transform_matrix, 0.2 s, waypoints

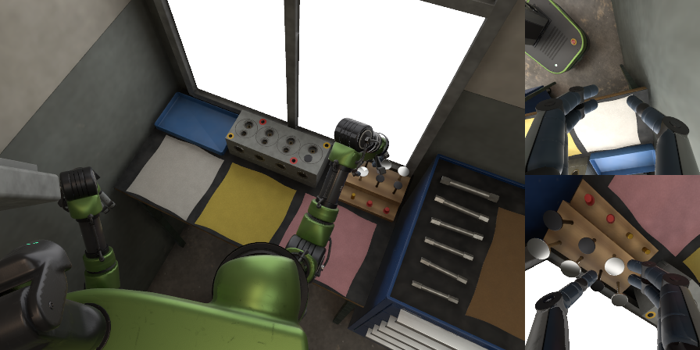R 513 -531 141, 0 0 -100, -25 97 0, 42, tips 0 -30 146, 12 29 147, -12 29 147. L 469 268 164, 0 0 -100, 76 64 0, 40, tips 0 29 146, 12 -28 147, -12 -28 147. Base. Camera -28 -263 1247, 44 4 -90, -6 -100 -7
right matrix: -0.968 -0.249 -0.002 0.513 -0.249 0.968 -0.003 -0.531 0.002 -0.002 -1.000 0.141; gripper: 0.042; thumb: 0.000 -0.030 0.146; index: 0.012 0.029 0.147; middle: -0.012 0.029 0.147
left matrix: -0.645 0.764 0.000 0.469 0.764 0.645 0.000 0.268 0.000 0.000 -1.000 0.164; gripper: 0.040; thumb: 0.000 0.029 0.146; index: 0.012 -0.028 0.147; middle: -0.012 -0.028 0.147
base: 0.000 0.000 0.000

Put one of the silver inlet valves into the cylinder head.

right matrix: -0.968 -0.249 -0.002 0.513 -0.249 0.968 -0.003 -0.530 0.003 -0.002 -1.000 0.134
left matrix: -0.645 0.764 0.000 0.468 0.764 0.645 0.000 0.268 0.000 0.000 -1.000 0.164
